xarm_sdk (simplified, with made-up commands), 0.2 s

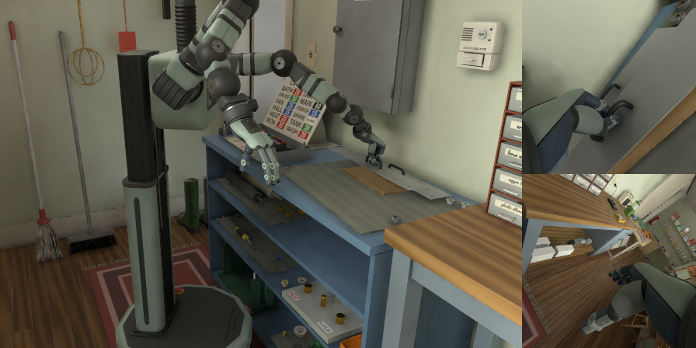R 343 -538 247, 0 0 -100, 77 -64 0, 81, tips 13 -10 103, 18 89 104, 3 90 105, -11 90 102. L 682 101 77, 1 0 -100, -89 -46 -1, 0, tips 12 -40 102, 18 -43 105, 4 -38 103, -11 -37 102. Base. Camera 439 -1436 566, -9 94 -33, 99 10 1
right.set_servo_cartesian([343.5, -538.2, 246.9, -179.9, 0.2, 50.4])
right.set_gripper_position(850)
right.move_thumb(12.5, -10.4, 103.3)
right.move_index(17.7, 89.0, 104.3)
right.move_middle(3.3, 89.6, 105.3)
right.move_ring(-10.5, 89.9, 102.2)
left.set_servo_cartesian([682.5, 101.0, 77.3, -179.4, -0.1, -62.4])
left.set_gripper_position(0)
left.move_thumb(12.5, -39.8, 102.5)
left.move_index(18.0, -42.6, 105.2)
left.move_middle(3.8, -38.1, 102.7)
left.move_ring(-10.5, -37.2, 101.5)
base.move(0.0, 0.0, 0.0)

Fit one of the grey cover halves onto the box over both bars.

right.set_servo_cartesian([343.0, -538.2, 246.9, -179.9, 0.2, 50.4])
left.set_servo_cartesian([669.7, 102.4, 121.8, -180.1, -0.2, -57.9])
left.move_thumb(19.5, -69.9, 82.5)
left.move_index(15.0, -16.6, 90.2)
left.move_middle(4.3, -31.4, 98.1)
left.move_ring(-9.4, -33.0, 99.3)
